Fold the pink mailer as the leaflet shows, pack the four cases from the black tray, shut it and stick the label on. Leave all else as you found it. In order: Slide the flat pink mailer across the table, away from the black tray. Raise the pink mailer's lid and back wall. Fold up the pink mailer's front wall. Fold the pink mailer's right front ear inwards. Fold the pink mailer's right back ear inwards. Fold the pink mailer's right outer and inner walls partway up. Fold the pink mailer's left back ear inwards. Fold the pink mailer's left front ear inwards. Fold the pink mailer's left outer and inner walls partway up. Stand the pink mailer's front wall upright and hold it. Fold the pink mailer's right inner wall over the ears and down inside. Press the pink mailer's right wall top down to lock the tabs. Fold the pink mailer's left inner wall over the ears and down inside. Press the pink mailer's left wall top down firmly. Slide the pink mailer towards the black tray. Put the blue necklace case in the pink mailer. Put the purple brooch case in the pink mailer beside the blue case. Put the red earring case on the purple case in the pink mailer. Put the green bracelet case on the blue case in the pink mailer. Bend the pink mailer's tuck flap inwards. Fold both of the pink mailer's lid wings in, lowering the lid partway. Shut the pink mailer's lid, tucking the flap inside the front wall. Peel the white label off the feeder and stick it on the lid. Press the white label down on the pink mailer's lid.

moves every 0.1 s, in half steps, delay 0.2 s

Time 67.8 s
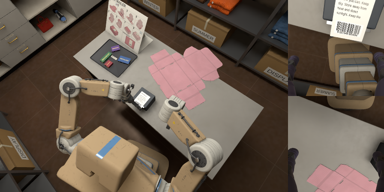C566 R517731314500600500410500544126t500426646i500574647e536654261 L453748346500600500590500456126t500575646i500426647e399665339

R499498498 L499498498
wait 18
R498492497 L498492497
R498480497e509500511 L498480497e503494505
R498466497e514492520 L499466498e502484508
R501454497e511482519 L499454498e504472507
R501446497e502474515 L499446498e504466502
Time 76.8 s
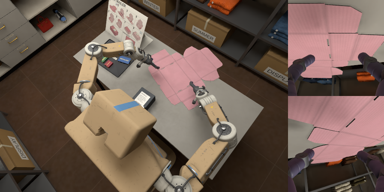C566 R567762381511570570415471543075t500454646i500546647e566684282 L495761433550583525445508583076t500547646i500455647e411683400

hold
hold
hold
hold
R500496497 L500494494
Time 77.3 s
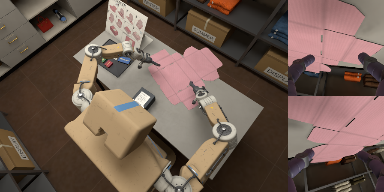C566 R567762381511569571415470543076t500454646i500546647e566685281 L495763436553581527436517575076t500547646i500455647e409687399

R499494496 L500492492
L502492493
hold
hold
R500500497 L500500497
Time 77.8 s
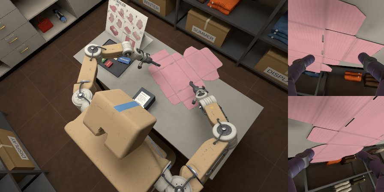C566 R567761380511569571415470543076t500454646i500546647e566685281 L496763435553581527436517575076t500547646i500454647e409686399

R501518499 L499518499
R501538499501500499500 L497536500
R500546500 L500544500501500499500
R499544499 L499544499
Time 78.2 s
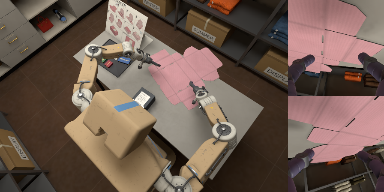C566 R567763381511570571415470543076t500454646i500546647e566686282 L496765435553581526436517575076t500547646i500454647e409687399

R500532497 L497532497
R500518494 L497518497
R499512496 L500512497
R500508497 L500508497
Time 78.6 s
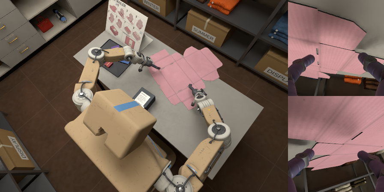C566 R567773381511569571414470542076t500454646i500546647e563693283 L495774436553580527436517575076t500547646i500454647e411693399

R500504497 L500502497
hold
Rt500499500
R499500496501500501500
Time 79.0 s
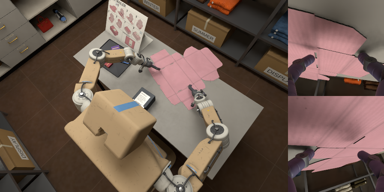C566 R567775381512569571414471542075t500454646i500546647e562695283 L495776436553580527436517575076t500547646i500454647e411694398

hold
Lt500500499
L502498496
R494500497t500498500 L506500495
R489500499501498504500 L512500495501500499500t500499500
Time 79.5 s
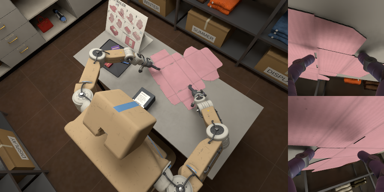C566 R567775381512569572414471542075t500454646i500546647e562695283 L495776436553580527436517575076t500547646i500454647e412694398

R486500499 L513498494
R486500497500498506500 L515498492501500499500
R496502487497500503500t500501500 L516498482
R511502474493504501500 L520498471499500501500
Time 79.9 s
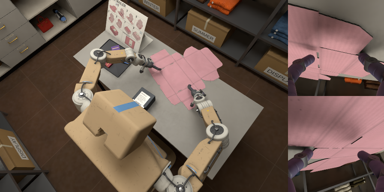C566 R566775382511568572414470542078t500452646i500546647e562696283 L498776435553580528436517575076t500547646i500454647e413695398

R525504459489510497500t500500501e509482495 L527498456497500503500t500498501
R534504448486514494500 L537498442494500503500
R543506437482516492500 L544498430494500503500
R546506428478516493500t500497500 L549498420493500504500
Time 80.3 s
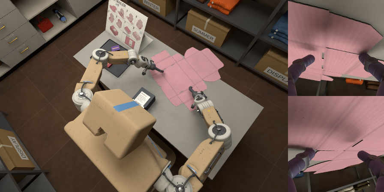C566 R569775376515572568415474547074t500455646i500546647e564693282 L502776429552581528436516575077t500548646i500454647e416695398

R546504420483512499500 L549498417491500505500t500496500e560500489
R542502416488504505500t500495500 L545498416491500508500e563496486
R541500411488502508500 L542498413491500508500t500496500e565500482
R537500412488500511500t500495500 L538498414490500507500e558502480
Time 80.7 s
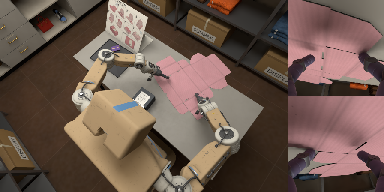C566 R578776361523579557419483557074t500456646i500546647e569688277 L512776413549584524435517574077t500548646i500454647e425695396

R534500410490500512500 L535498411488502508500
R530500408488500514500t500496499e533492432 L531498412487502509500
R526500406485500513500e527492438 L527496411481502506500
R521500408485500513500 L520494412477504502500
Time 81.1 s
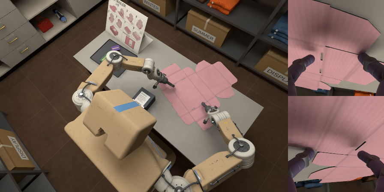C566 R586776343518584551420482558076t500454646i500546647e578684264 L520776396544588518434518573075t500546646i500454647e437694392

R514498406484502515500t500497500 L511492411473506500500
R509498406484502515500 L505490411470508500500
R501498407484500518500 L500490411467506500500
R496498406482500519500e509500448 L496492412467504500500t500499500
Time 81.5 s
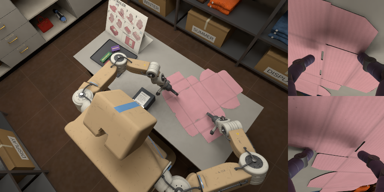C566 R590776324510591541423481560077t500452645i500546647e583681251 L524775377542591503436528571075t500545646i500454647e444695389

R487500409479500519500t500499501 L488494416470504503500
R480500407478500520500t500500501 L480494416470504506500
R473500411476500522500 L474496418469502507500t500501500
R466500412478500523500t500501500 L467496419471500507500
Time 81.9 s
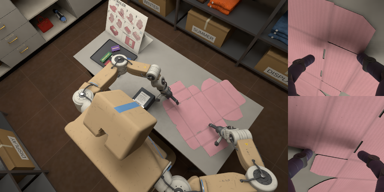C566 R589776305499596529425480563078t500451646i500546647e585679239 L523773359540590482437541566074t500545646i500454647e445698388

R458500419484500518500 L460498423481500503500e486518502
R451500420488500511500t500502500 L452500424489500499500t500502500e481518503
R450500427t500502500 L452500430493502498500
R453500440 L456500443494502497500
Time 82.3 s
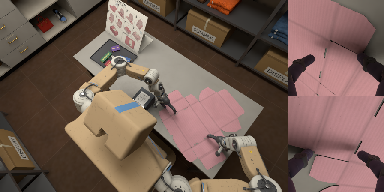C566 R582776287487598516427480565078t500451646i500546647e585678231 L516772342536588468436548559074t500545646i500454647e443701388

R460498456t500503500 L462500456t500502501
R469498469 L472502469t500503501
R482498484 L482502484
L490502492
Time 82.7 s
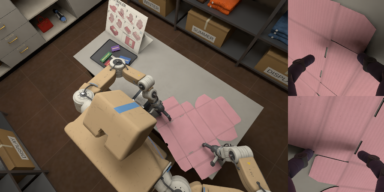C566 R573776275486598514427480566077t500453646i500546647e584678220 L508772331537586466437550559074t500545646i500454647e440705388

Lt500504500
hold
Lt500505500
R496490498 L496494498
R496478498 L496482498t500505500
R497450500 L497452500t500503500
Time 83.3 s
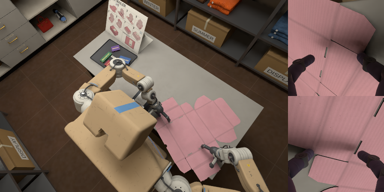C566 R572776274485598514427480566076t500453646i500546647e584678218 L507772329537586466437550559074t500545646i500454647e440705388

R497432500t500499500 L497432500t500498500
R497450500 L497450500
hold
R499496501 L497496500500500500500
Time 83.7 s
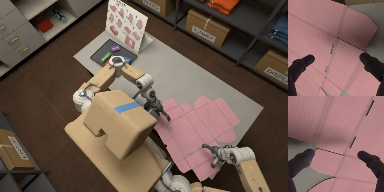C566 R572767274485598514427479566075t500454646i500546647e583675215 L506763329537586465437551558078t500549646i500454647e441700389

hold
hold
hold
hold
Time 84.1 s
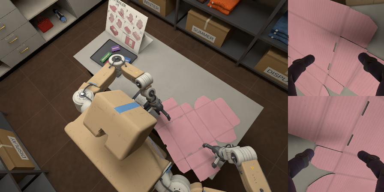C566 R572765274485598514428479566076t500454646i500546647e583674214 L506761329537586465437551558076t500547646i500454647e441699390

hold
R496496501 L497498503
hold
L496498501
hold
R497498500
B498499500
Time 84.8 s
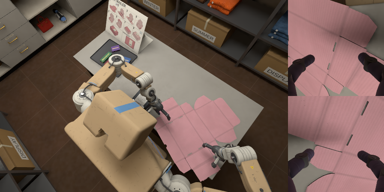C566 R572765274485598514428479566076t500454646i500546647e583674215 L506761330537586465437551558076t500547646i500454647e441699390

B489495499
B475489498
B461484498
B452480497
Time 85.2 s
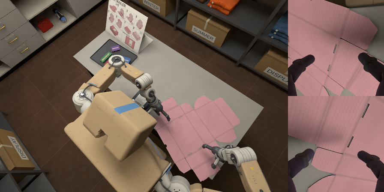C566 R571765271485598514428480566076t500454646i500546647e582674213 L505762327537586465437551558076t500547646i500454647e440699388

B449479496
B451480496
R500498506 B458482497
B468486498
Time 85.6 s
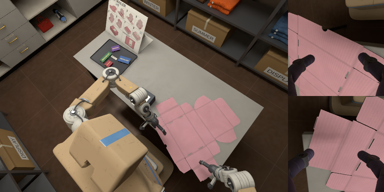C566 R563765248485598515428479567076t500454646i500546647e575674191 L498761304537586465437551559076t500547646i500454647e434699369

B482492499
B498499496
B510502486
B520503473
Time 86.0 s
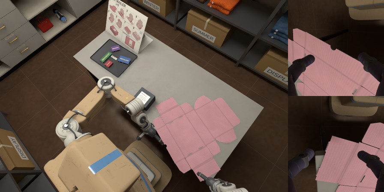C566 R559765236485598515429479567076t500454646i500546647e570674178 L494761293537586465438551559076t500547646i500454647e429699355

B528504461
B535504450
B540505444
B540505444
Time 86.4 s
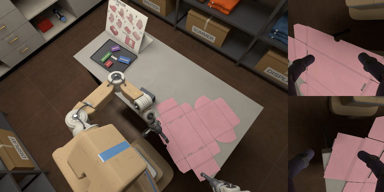C566 R564765233487598516435479573076t500454646i500546647e569674175 L505761296533586462443551565076t500547646i500454647e442699361

B539505444
B535504449
B529503459
B522503470
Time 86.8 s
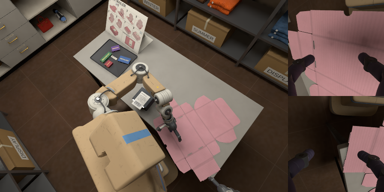C566 R572765227489598518448479583076t500454646i500546647e567674168 L524761299526586456455551573076t500547646i500454647e474699373

B512502483
hold
hold
hold
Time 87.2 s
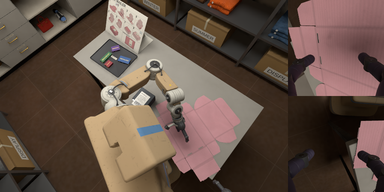C566 R575765223491598518455479587076t500454646i500546647e565674164 L533761298523586455461551577076t500547646i500454647e492699377

hold
hold
R516498540502500496500t500507494i500489487 L503500547505514487500
R535500576502500492500t500511488 L505502590507528472500
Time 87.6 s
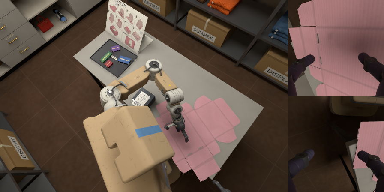C566 R575765223491598518455479587076t500454646i500546647e565674164 L533761298523586455461551577076t500547646i500454647e492699377

R542500594503500490500t500512486i500489485 L506504611510534467500
R542500594503500490500t500505493i500496493 L508506612513534466500
R542502589505500491500i500498496 L509506608513534466500
R542502589505502491500 L509504604515532467500
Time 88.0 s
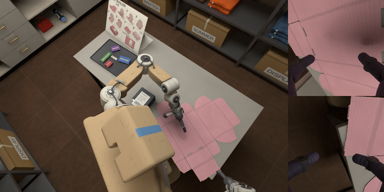C566 R583765239496598520454480586051t500465634i500533633e571674175 L535762317530584455486551585076t500547646i500454647e481698388

R543502592505502491500t500500499e520500589 L521504594516532465500
R542500589504500488500t500502498i500499500 L539506569517532466500
R544500590504500488500t500502501i500495499 L566506525519532467500
R543502587503500490500t500500501i500500501 L586506477519530467500
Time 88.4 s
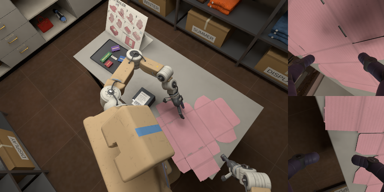C566 R593766259501597522453481586050t500465633i500532631e577674193 L539764338540580455519541589076t500547646i500454647e465697396

R545502588505500491500t500501497i500501500 L597504456520528465500e574510462
R544502590505500489500 L598504449522528466500
R543500587504502488500t500501497 L597504451524528467500
R539500581504502488500 L589502454523526469500
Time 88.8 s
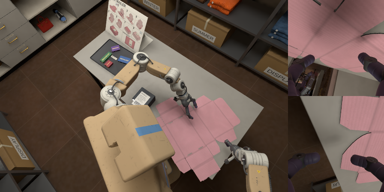C566 R603767279507597524452482586048t500467632i500531631e577676213 L558766335548576456547520586076t500547646i500454647e474699391

R522498549 L554498469515516481500
R507496517 L519496485
hold
hold
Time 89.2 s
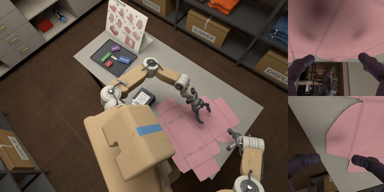C566 R610768293513596526451483586048t500467630i500532631e573680230 L574767328554572457562501579076t500547646i500454647e487700382

hold
hold
R498498495 L499498497
R497500492 L500498496
hold
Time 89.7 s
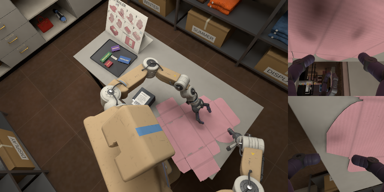C566 R610768293513596526451483586048t500467630i500532631e573680231 L574767328555572458561500579076t500547646i500454647e487700382

L497496496
hold
hold
R495512502 L498512499
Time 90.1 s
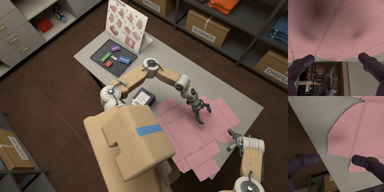C566 R610768292513596526451483586048t500467630i500532631e573680230 L574767327555572458561500579076t500547646i500454647e488701381

R493528505 L496528498
R491536504 L496536498
R491534504 L496534500
R494518504 L496528498
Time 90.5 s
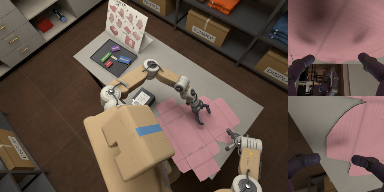C566 R609773293513596526452483586048t500467630i500532631e573682231 L574771327554572457561500579076t500547646i500454647e488702380

R496504498 L496524498
L496518498
L498516499
L498512499
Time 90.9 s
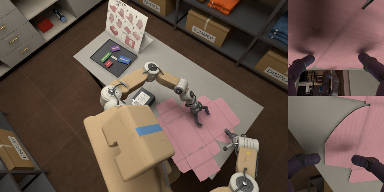C566 R609777294513596526451483586048t500467630i500532631e572686233 L573777327554572457561500579076t500547646i500454647e487706379

hold
hold
R498498499
hold
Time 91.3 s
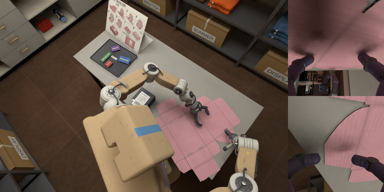C566 R608776294513596526451483586048t500467630i500532631e572686233 L574778327555572457561500579077t500546646i500453646e487707378

R498496499
hold
R498496499
hold
Li500502501
hold
R498500499
R498504499
R498508499
R498514499
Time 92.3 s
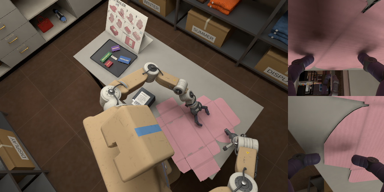C566 R608777294513596526451483586048t500467630i500532631e572686233 L574778327555572457561500579076t500546646i500453646e487707378

R496516503
R495512504
R492506507 Li500503501
R490502511
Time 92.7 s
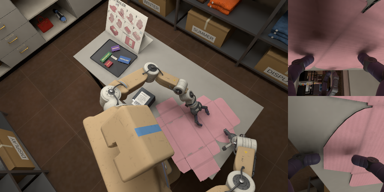C566 R608780295513596526451483586048t500467630i500532631e571688235 L574778327555572457561500579076t500546646i500453646e487707378

R492498512
R493498510
R493496510
R494494508t500504500
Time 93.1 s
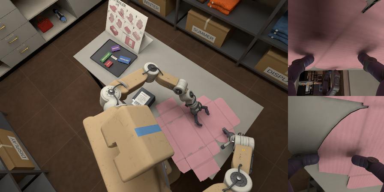C566 R607781296513596526452484586050t500465630i500532631e570689237 L574778327555572457561500579076t500546646i500454647e487707378

R495492506t500506500
R495488504t500507499
R494484504t500508499
R493482505t500509497
